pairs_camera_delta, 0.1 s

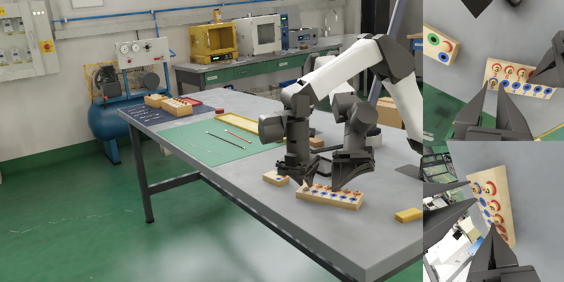R 326 124 971, -22 88 -41, 52 46 72, 0. L 256 113 993, 11 94 32, 80 11 -59, 23. Camera 493, -11 -94 -32

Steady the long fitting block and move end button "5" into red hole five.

R: position x=-1 y=+1 z=+0 rotation rx=-0.4 ry=+0.0 rz=+0.3 | L: position x=+0 y=+2 z=+1 rotation rx=+0.0 ry=+0.0 rz=-0.1
